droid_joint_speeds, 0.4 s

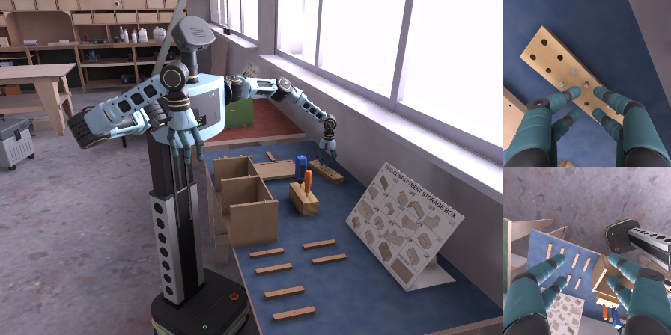R joints 127 81 -93 111 -72 115 54, 372 -371 1322, 6 3 -100, -94 34 -4, 60, tips 19 -38 131, 19 38 131, -19 38 131, -19 -39 131. L joints 78 71 -123 52 -62 54 -14, 391 625 920, 0 -1 -100, 97 24 0, 16, tips 19 16 131, 19 -16 131, -19 -16 131, -19 16 131. Torso joints 859. Base. Camera 1064 -1057 1735, -51 75 -43, 83 56 -1

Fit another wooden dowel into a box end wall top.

[0.00, 0.00, 0.00, 0.00, 0.00, 0.00, 0.00, 0.47, 0.000, 0.000, 0.000, 0.000, 0.000, 0.000, 0.000, 0.000, 0.000, 0.000, 0.000, 0.000, -0.18, -0.11, 0.04, -0.15, 0.14, -0.07, -0.09, 0.86, 0.000, 0.000, 0.000, 0.000, 0.000, 0.000, 0.000, 0.000, 0.000, 0.000, 0.000, 0.000, 0.000, 0.000, 0.000, 0.000]
